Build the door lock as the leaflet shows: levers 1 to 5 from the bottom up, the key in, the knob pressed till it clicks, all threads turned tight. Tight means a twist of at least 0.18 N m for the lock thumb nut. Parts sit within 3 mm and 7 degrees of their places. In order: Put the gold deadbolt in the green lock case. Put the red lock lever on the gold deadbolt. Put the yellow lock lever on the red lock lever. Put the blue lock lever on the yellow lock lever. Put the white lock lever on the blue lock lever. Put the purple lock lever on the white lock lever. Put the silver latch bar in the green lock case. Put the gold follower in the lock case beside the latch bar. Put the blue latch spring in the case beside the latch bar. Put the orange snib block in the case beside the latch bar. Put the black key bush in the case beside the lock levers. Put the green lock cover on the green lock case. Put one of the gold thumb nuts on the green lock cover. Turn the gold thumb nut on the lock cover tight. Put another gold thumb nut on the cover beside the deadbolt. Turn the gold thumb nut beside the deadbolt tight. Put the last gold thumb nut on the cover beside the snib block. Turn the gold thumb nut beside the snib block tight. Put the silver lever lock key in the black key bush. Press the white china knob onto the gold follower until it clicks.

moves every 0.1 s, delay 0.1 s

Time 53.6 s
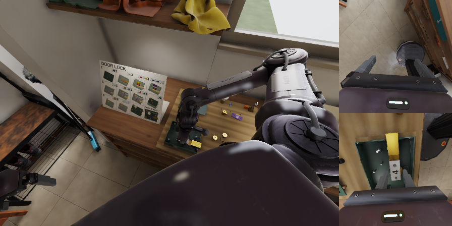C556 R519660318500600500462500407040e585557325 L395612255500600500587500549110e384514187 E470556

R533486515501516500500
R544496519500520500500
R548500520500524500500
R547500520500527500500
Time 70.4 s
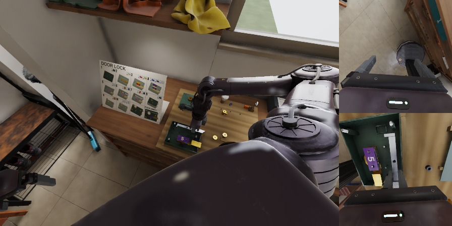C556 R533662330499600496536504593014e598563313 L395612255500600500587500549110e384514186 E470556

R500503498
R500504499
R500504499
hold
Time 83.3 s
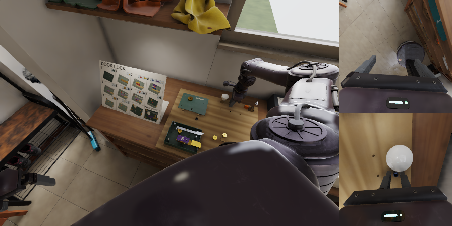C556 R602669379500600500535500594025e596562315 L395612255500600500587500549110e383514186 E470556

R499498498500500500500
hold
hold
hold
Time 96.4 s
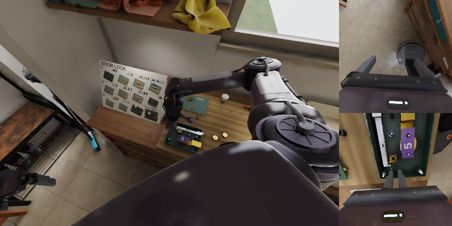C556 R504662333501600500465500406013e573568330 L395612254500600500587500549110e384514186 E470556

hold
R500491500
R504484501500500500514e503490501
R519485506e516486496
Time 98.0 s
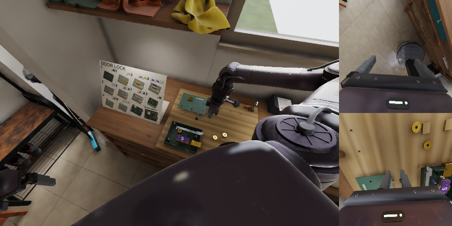C556 R564656353500600500460500408027e608552302 L395612255500600500587500549110e383514187 E470556

R549499516500502500500
R549499517
R549500516501501499500
R549499516501502499500
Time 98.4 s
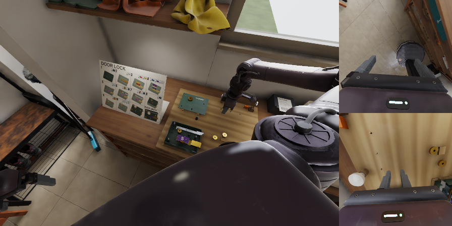C556 R587656360499600500458499409027e609551299 L395612255500600500587500549110e383514187 E470556

R549499516
R549499516500501500500
R549499517500501500500
R548501516
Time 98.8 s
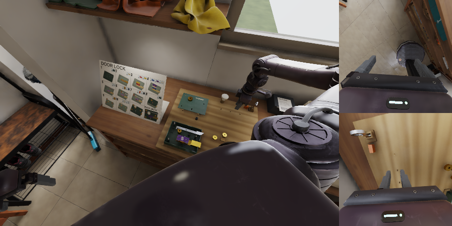C556 R609656368499600500456499410027e607553303 L395612255500600500587500549110e383514187 E470556

R545504514501501499500
R532508509
R518511505500501499500e485509517
R507507502
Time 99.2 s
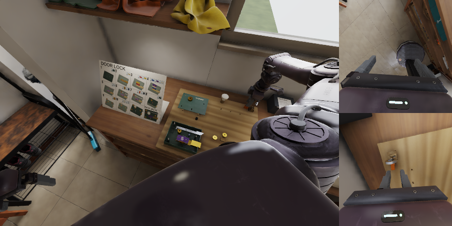C556 R625660373499600500455499411027e601558310 L395612255500600500587500549110e383514186 E470556

hold
hold
R500499498
hold
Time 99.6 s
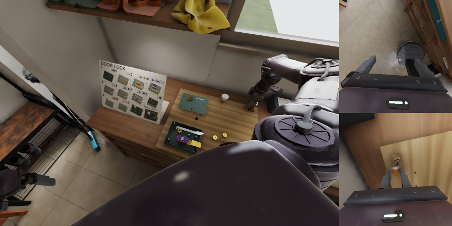C556 R626661373500600500454500411027e601558311 L395612255500600500587500549110e383514186 E470556

hold
hold
hold
R499499498
R499499498
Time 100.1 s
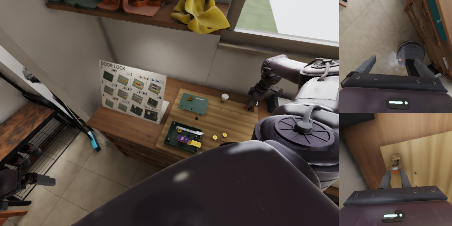C556 R626661373500600500454500411027e601558311 L395612255500600500587500549110e383514186 E470556

hold
hold
R499504498
R499510498500501500500
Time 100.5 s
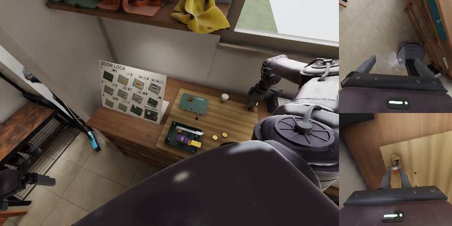C556 R626662373500600500454500411027e600558311 L395612255500600500587500549110e383514186 E470556

R500513498
R500512499
R500508499
R500504498501500500474
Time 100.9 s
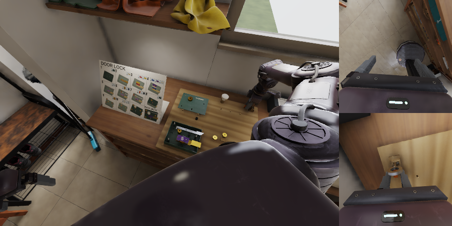C556 R626667373500600500454500411027e598561313 L395612255500600500587500549110e383514186 E470556

R500501498
hold
hold
hold
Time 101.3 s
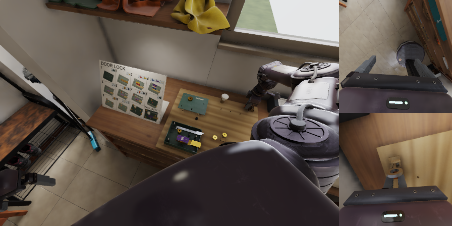C556 R626668373500600500454500411011e599561313 L395612255500600500587500549110e383514186 E470556

hold
hold
R496497498
R492495498
R485496499
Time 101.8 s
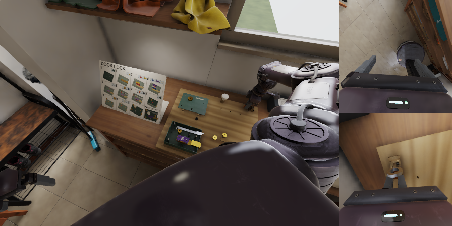C556 R625667373500600500454500411011e599560312 L395612255500600500587500549110e383514186 E470556

R480498499
R485500498
R492501498
R496502499
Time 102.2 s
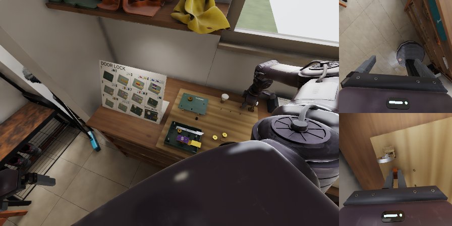C556 R619667373500600500454500411011e601559311 L395612255500600500587500549110e383514186 E470556

R498501499500500500529
hold
hold
hold
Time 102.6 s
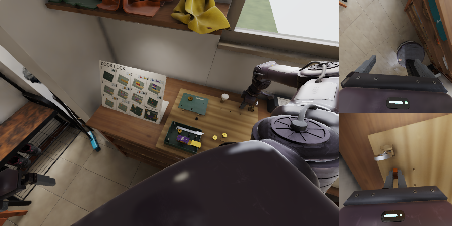C556 R618668373500600500454500411011e600559311 L395612255500600500587500549110e383514186 E470556

hold
hold
R500499499500498500500
R500499499500485500500
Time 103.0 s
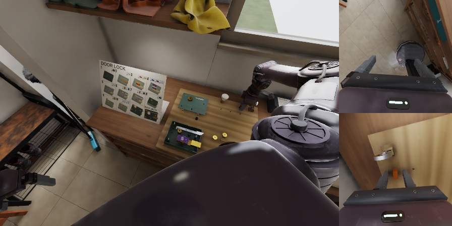C556 R618668373500600500454500411040e600559311 L395612255500600500587500549110e383514186 E470556

R499499499500471500500
R499499499500460500500
R499498499500452500500
R500498499500449500500
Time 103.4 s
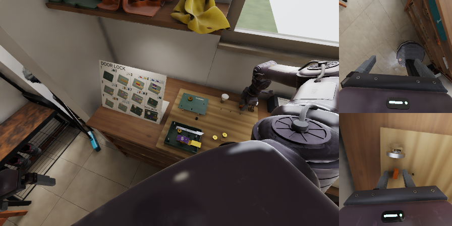C556 R618668373500600500501500400040e600559311 L395612255500600500587500549110e383514186 E470556

R500499498500449500500
R499499499500451500500
R500499498500454500500
R500498499501464500500
